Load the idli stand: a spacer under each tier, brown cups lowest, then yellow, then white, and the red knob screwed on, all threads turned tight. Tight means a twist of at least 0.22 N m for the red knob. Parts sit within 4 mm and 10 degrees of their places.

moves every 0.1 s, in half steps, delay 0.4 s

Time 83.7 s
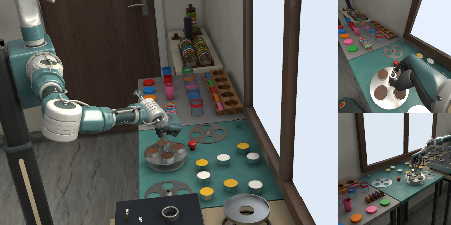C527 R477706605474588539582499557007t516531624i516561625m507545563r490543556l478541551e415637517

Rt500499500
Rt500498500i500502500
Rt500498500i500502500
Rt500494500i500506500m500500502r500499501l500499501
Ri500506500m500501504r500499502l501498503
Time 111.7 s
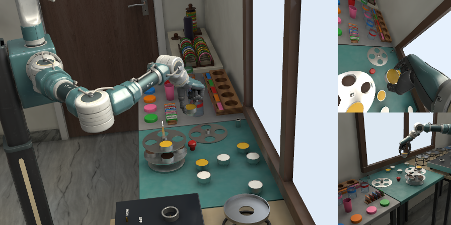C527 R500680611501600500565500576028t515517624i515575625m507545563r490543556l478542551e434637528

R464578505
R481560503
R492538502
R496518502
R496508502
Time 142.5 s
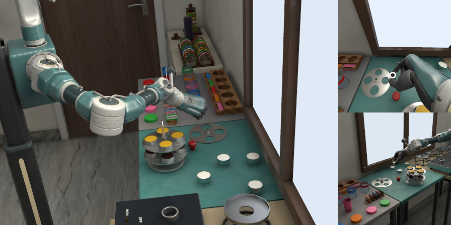C527 R508697627509581558599500484007t516530624i516561625m506545563r490542556l478542551e439644532

R439464439502468499500
R453478454502478499500
R469488471503486501500
R484496486501494502500
R493498495
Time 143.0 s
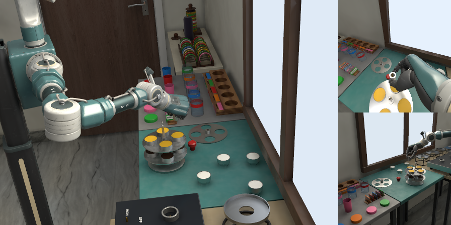C527 R487685607487581557597500522008t516530624i516561625m506545563r490543556l478542551e412637516

hold
hold
R496498502
hold
hold
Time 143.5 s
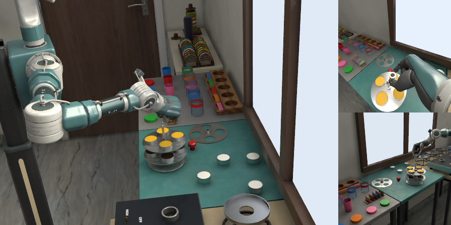C527 R480682600480581556594500533008t516530624i516561625m506545563r490543556l478542551e403635514

R490500512
R482502521
R477504525
R481506519
R489512513
R494518505
R497520504
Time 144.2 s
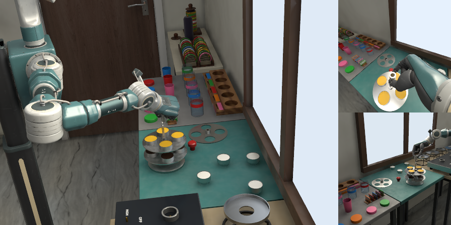C527 R478683602480581556594500533008t516530624i516561625m506545563r490543556l478542551e403635514

R496520502
R496520502
R496522502
R498524501
R498528501
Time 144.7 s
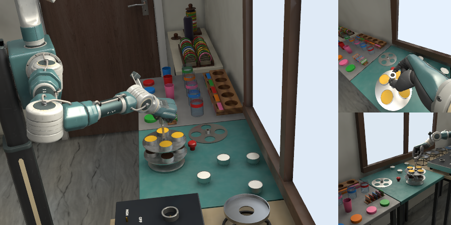C527 R477687604480581556594500533008t516530624i516561625m506545563r490543556l478542551e404635514

R498536501
R497546504
R497542504
R496532502t500509498i501491498
Rt500503499i500497499
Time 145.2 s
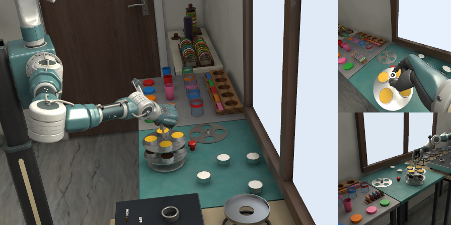C527 R477693604480581556594500533008t516530624i516561625m506545563r490543556l478542551e405635514

R496504502t500499500i500501500
Rt500499500
Rt500498500i500502500
Rt500498500i500502500
Rt500494500i500507500m500500502r500499501l500499501
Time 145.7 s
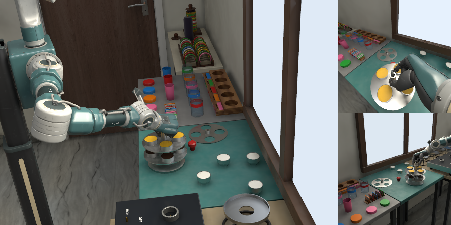C527 R476701604480581556594500533009t516529624i516562625m506545563r490543556l478542551e408636515

Rm500501504r500497503
Ri500505500m500500505r500498506l500499504
Ri499502500m500500506l501497505
Ri499501500m500499505r500500503l501499506
Rr500500502
Rm500500502r500500502l500501503
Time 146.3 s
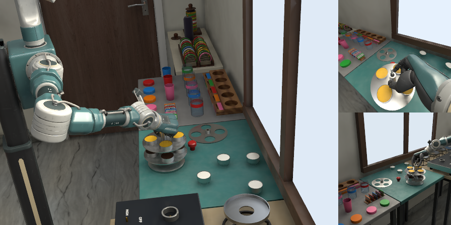C527 R477701604480581556594500533018t515524624i516569625m506545565r490541557l478541551e408636515

Rm500500502r500500502l500500502
Rr500500502
Rr500500502
Rm500499501
hold
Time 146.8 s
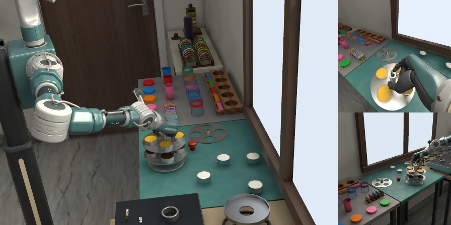C527 R477701604480581556594500533020t515522624i515571625m506545572r490540564l478540559e408636515

Rm500499501
Rm500500501
R496500505
hold
hold
R497498504
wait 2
R502482495
R511464487
R529450482499498498500
R544448486499496498500
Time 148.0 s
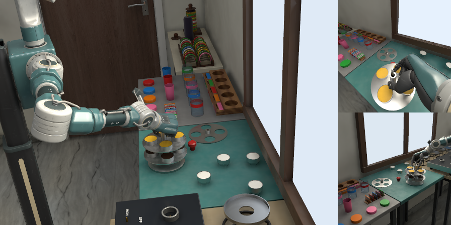C527 R476701604480581556594500533020t515522624i515571625m506543574r490540566l478539559e408636515

R567464503496494497500
R583484524496492497500
R592512551495490498500
R593532569494490497500e616518557
R585548584493488495500e615516568
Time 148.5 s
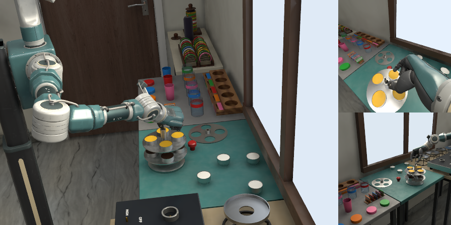C527 R483692601480581555594500534020t515522624i515571625m506543574r490540566l478539559e407636515

R575552592493488495500
R562558596493488495500
R555560600493490495500
R545564603493490495500
R537564605493490495500
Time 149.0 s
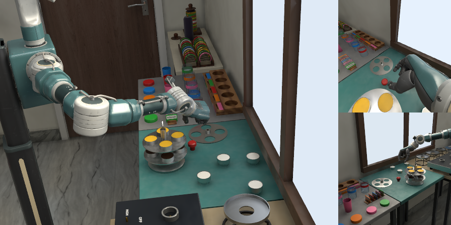C527 R506698615476584549590500544020t515522624i515571625m506543574r490540566l478539559e432640526

R528562601495492496500
R520554589495494496500
R509544565496496497500e529522564
R502530542
R500516521499500498500
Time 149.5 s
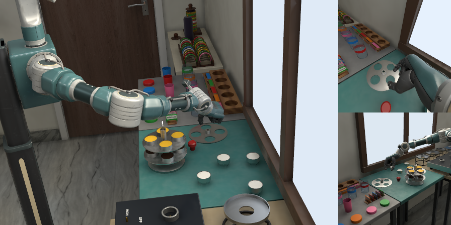C527 R519713640474587542585500552020t515522624i515571625m506543574r490540566l478539559e453647548

R497508508
hold
hold
R496498502
hold
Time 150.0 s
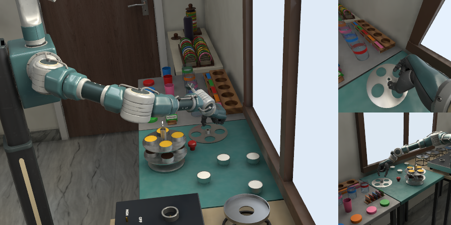C527 R521722652474588540584500555020t515522624i515571625m506543574r490540566l478539559e460653562

hold
R496514505
R493530508
R490544512
R492540511499500498500
R492532511
R493520508t500502500i500497500
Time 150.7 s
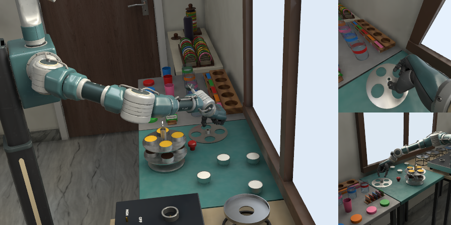C527 R521724653474588540584500555020t515522624i515571625m506543574r490540566l478539559e461653563

R496510505t500504500i500495500
R496504502i500495500
Rt499504500i500494500
R496500502t499503500i500495500
Rt499503500i500494500
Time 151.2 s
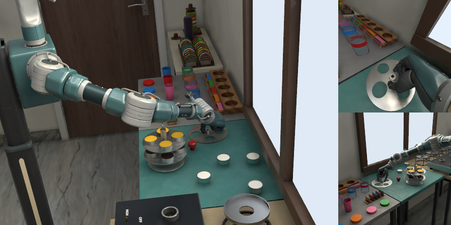C527 R520733655475588539584500555018t516523624i515570626m506543574r490540566l478539559e461658566

Rt500499500i501494500
Rt500502500i500497499
Rt501509498i502491497m500500498r500500499l501500499
Rt501517496i502487495m500500497r500500497l501500497
Rt502518494i503485494m500500497
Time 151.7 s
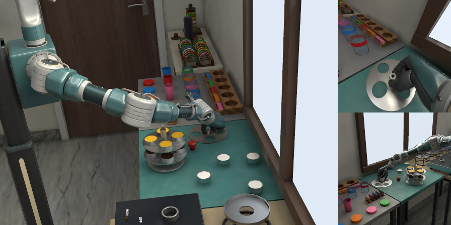C527 R520733655475588539584500555011t515527624i515563626m506543574r490540566l478539559e461659567

Rt501518495i502484494m500500497r500500497
R496488502i503483494m500500497r500500497l501500498
R496472500m500500497l501501498
R496450497m500500497r500500497l500500498e502472486
R494428492500498500500t503517495m500500497r500501497l500500498e502456478
R488410486
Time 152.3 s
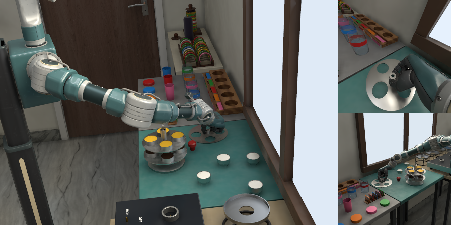C527 R520733655475588539584500555008t515529624i515561625m506544570r490540562l479539557e461659567

R482396478t504517495m500500497r500501498l500501498
R473394467501498502500
R466396457501496502500
R461404448500494500500t504517495m500501498r500501499l500501499
R458412441e459462435
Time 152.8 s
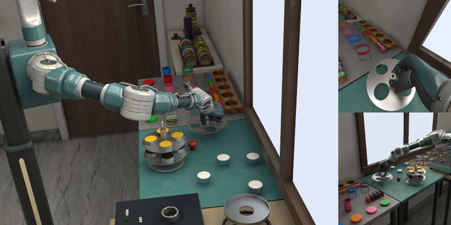C527 R518718653474588539583500555008t514529624i517561625m506544566r490541558l479540553e461650562

R451420433498496501500
R446428427499496503500t504517495r499501499l500501499
R443438422501494502500
R440448416501494502500
R438460413
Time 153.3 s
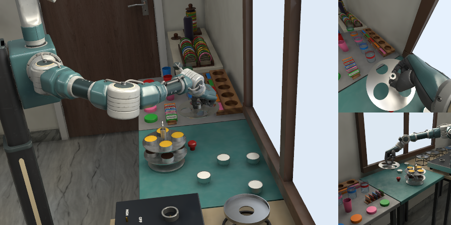C527 R510694640474589538582499558008t515529624i517561625m507545563r490542557l478541552e453639546

R436470412501496502500
R440484416500496500500
R445500425
R460514444
R473522467501498502500
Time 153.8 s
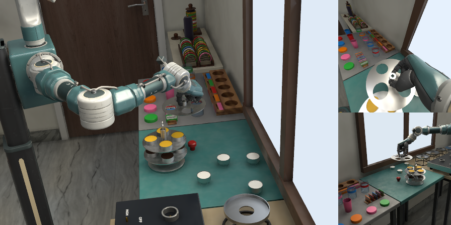C527 R496681620472588538580500560008t515529624i517560625m507545563r489542556l478542551e436636529

R488520486
R495514496
R497504499498498501500t505517495i502484494r500501500
hold
hold
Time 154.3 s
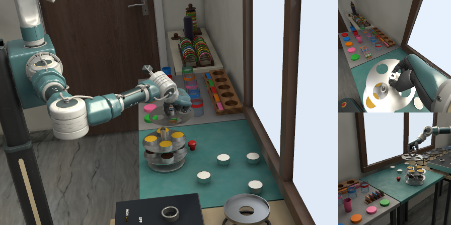C527 R486683605471588537579500562008t515529624i517560625m507545563r489542556l478542551e419637519

R496498502
hold
hold
R494498501
R489500501501502497500
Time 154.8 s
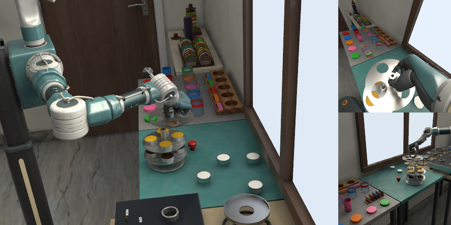C527 R486684604470588537578500563009t517529624i517561625m507545563r490543556l478542551e419637519

R488500502
R485502501501502497500
R485500501499504498500
R483502502
R484500504499504498500
R486502503
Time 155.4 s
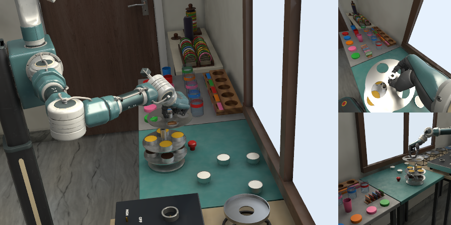C527 R484684604472588537579499562009t517529624i517561625m507545563r490543556l478542551e417637518

R485502501499504498500t501517494i501484494
R485502501
R485500501
R486500503
R486502503
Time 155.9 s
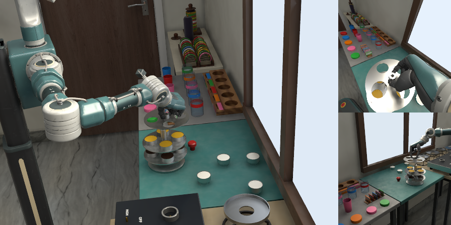C527 R481685605474589538580498560009t517529624i517561625m507545563r490543556l478542551e414637517

R486506503
R489508501
R491508500
R494510501
R496510502
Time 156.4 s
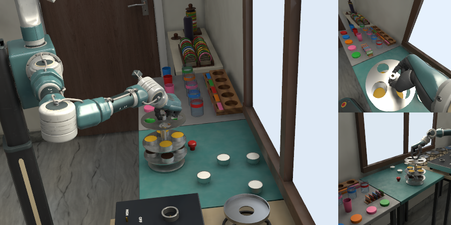C527 R478686605474589537581499559008t517529624i515561625m507545563r490543556l478542551e412637516

R496512502498500501500
R498510501
R498510501
R498510501
R496512502
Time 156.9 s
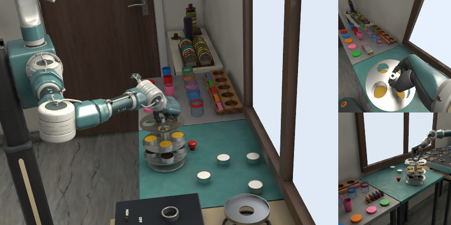C527 R477689605474589537581499559008t517529624i515561625m507545563r490543556l478542551e411637516

R496512502
R499510503
R498510501
R498510501t501517495
R496512502
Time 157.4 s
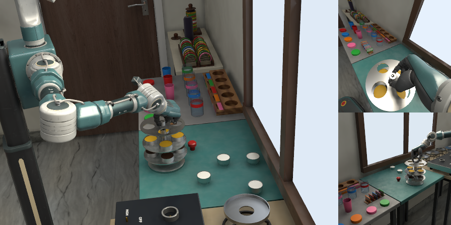C527 R477692605474589537581499559008t517529624i515561625m507545563r490543556l478542551e412637516

R496510502t500509498i501492498
Rt501500500i500499500
Rt501499500i500501500
R498498501t501499500i500501500
Rt500498500i500502500
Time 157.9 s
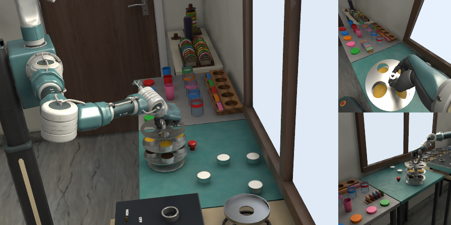C527 R477695605474589537581499559009t516529624i515561625m507545563r490543556l478542551e413637516

Rt500498500i500503500
Rt499494500i500508500m500499504r500498503l501498502
Rt499496500r500497504l500499502
Rt499498500m500499508r500498506l500499504
Rt499500500m500499507l500499503
Rm500500506l501498505
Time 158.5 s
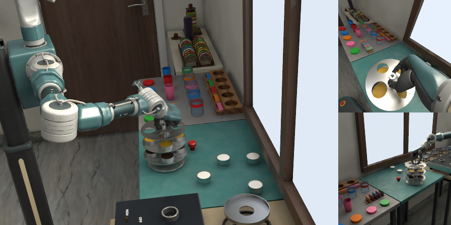C527 R477695605474589537581499559013t517526624i515564626m507545563r490543556l478542551e413637516

Rm500500502r500500502
Rm500500502r500500502l501499503
Rr500500502
Rr500500502l500500501
Rr500500502l500500501
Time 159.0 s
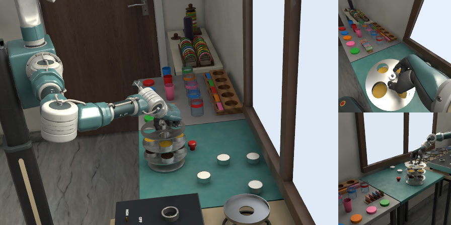C527 R477695605474589537581499559020t516522624i515571626m507543572r490540562l478540556e413637516

hold
R498496501
R508484494
R524470485t500497500i500503499
R555466476500502500500t500492500i500508499
R586474471t500487500i500513500
R612492468
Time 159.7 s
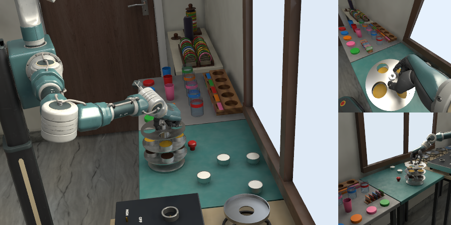C527 R477695605474589537581499559019t515522624i515571626m507543574r490540566l478539560e413637516

R625512471e584504539
R627530474500502500500e590502547
R622544479
R613560483500502500500
R603576489500502500500
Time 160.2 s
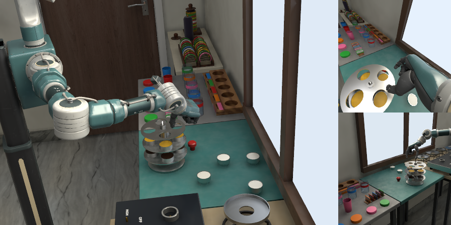C527 R497690597474589537581499558038t515510624i515584625m507543574r490540566l478539560e420638519

R583590495
R559592501
R530578505499502498500
R510554506
R499530503
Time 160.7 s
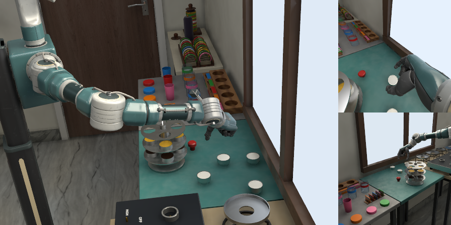C527 R526704593473588539582500557040t515509624i515584625m507543574r490540566l478539560e442641535

R496512502
R496502502
hold
hold
hold
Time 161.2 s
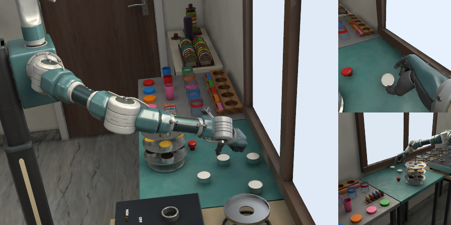C527 R532719593474588539582500557040t515509624i515584625m507543574r490540566l478539560e450651545

hold
R492514506
R489530510
R487542514
R489540513500500500500t500504500i500497500
R489534513t500506500i500495500
R493522508
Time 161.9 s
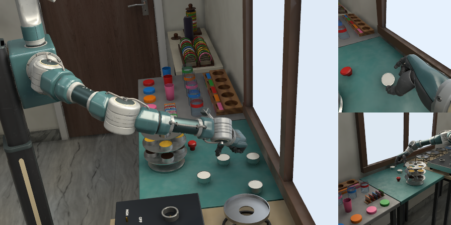C527 R532721594474588539582500557040t515509624i515584625m507543574r490540566l478539560e450651545

R496510505500500500500t500504500i500495500
Rt500503500i500495500
Rt500503500i500495500
Rt500503500i500495500
Rt500502500i500497500
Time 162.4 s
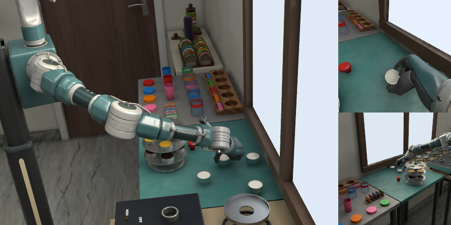C527 R530730596474588539582500557032t515514624i515580625m507543574r490540566l478539560e450656547

Rt500507500i500494499m500500498r500500498l501501498
Rt501511499i501490498m500500497r500500497
Rt501511498i501489498m500500497l501500497
Rt500513498i501488498m500500497r500500497l501500497
Rm500500497r500500497
Rm500500497l500500498
R496496500m500500497r500500497l500500498
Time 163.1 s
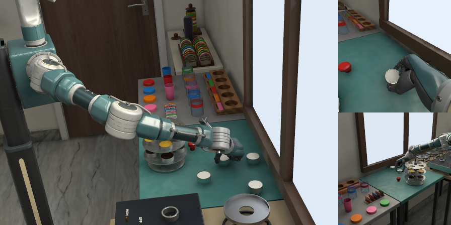C527 R530730597473588539582500557028t515516624i515575625m507543572r490540564l479540558e451656547

hold
Rm500500497r500501497l500501498
R498498501
hold
Rt501512498m500501498r500501498l500501498
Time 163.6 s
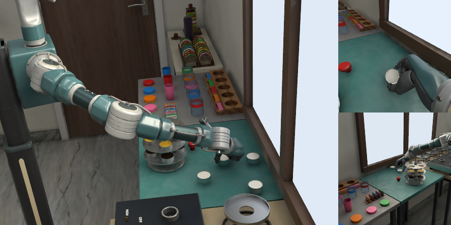C527 R530730596473588539582500557027t515517624i515575625m507543567r490540560l479539554e451656547

R496488502
R496472502
R495446503m500501499r500502499l500501500
R492422506
R487400514
R479386525e484444470
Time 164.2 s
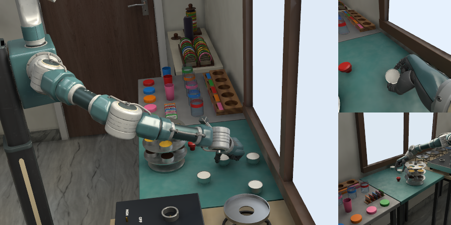C527 R530729597473588539582500557028t515517624i515575625m507544564r490542556l478541551e450656547

R465382536
R451388548
R434404555
R418420559
R402440558
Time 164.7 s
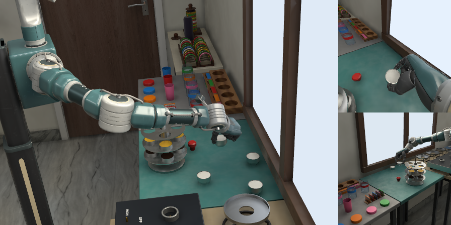C527 R527707600474588539582500557028t515517624i515575625m507545563r490543556l478542551e447646540

R388458554
R379476545
R374490535
R381502522
R392510509
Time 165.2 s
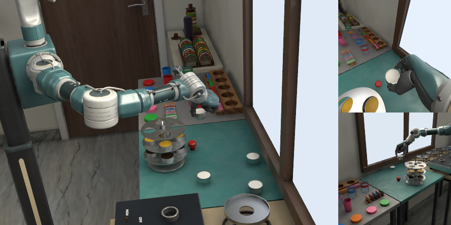C527 R509687613474589538582500557028t515517624i515575625m507545563r490543556l478542551e438637531

R415512502
R442514497
R467512497
R484508499
R492502502
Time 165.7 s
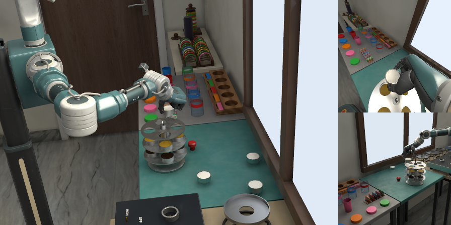C527 R480686619474589539583499556028t515517624i515575625m507545563r490543556l478542551e425637522

hold
hold
hold
hold
hold
R498502501
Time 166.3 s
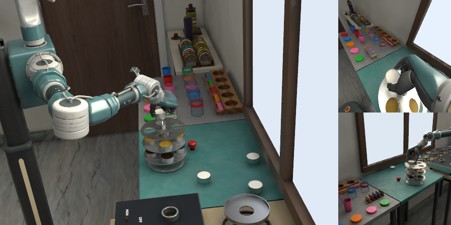C527 R474688618473588539582500557028t515517624i515575625m507545563r490543556l478542551e420637519

R499504498
R498508496
R497508495
R498510496
R499510498
R498510501
R496510502
R496510502
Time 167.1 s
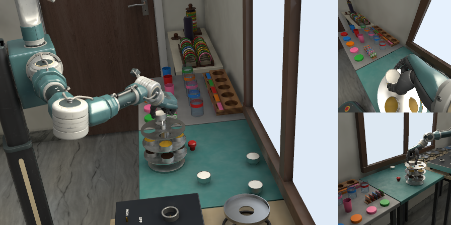C527 R475690617473588538582500557028t515517624i515575625m507545563r490543556l478542551e419637519

R496510502
R496510502
R496510502
R498506501t501506499i501494499
R498502501t500501500i500499500
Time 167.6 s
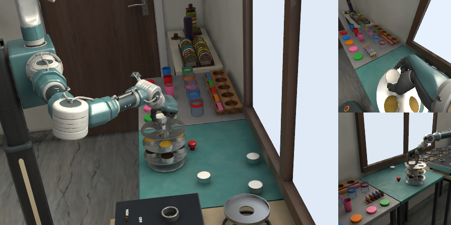C527 R475693617473588539582500557028t515517624i515575625m507545563r490543556l478542551e420638519

Rt500499500i500501500
Rt500498500i500502500
Rt500498500i500502500
Rt500497500i500503500
Rt500495500i500506500m500499504r500498504l501498502
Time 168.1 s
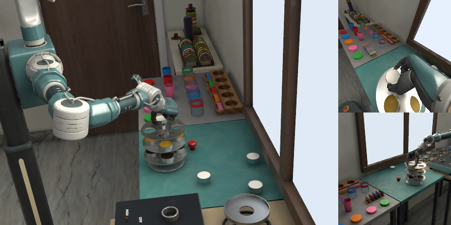C527 R475695617473588539582500557029t515516624i515575625m507545563r490543556l478542551e420638519

Rm500499506r500499503l500499503
Rm500500506r500498507l501498505
Rm500500506r500499504l500499504
Rm500500505r500500504
Rm500499504r500500502l500500502
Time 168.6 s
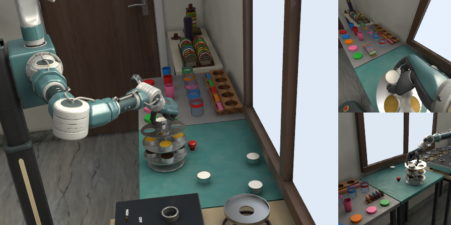C527 R475695617473588539582500557035t515512624i515580625m507545564r490543557l478542551e420638519

Rr500500502
Rl500500502
Rr500500502
Rr500499501l501500501
Rr500499501
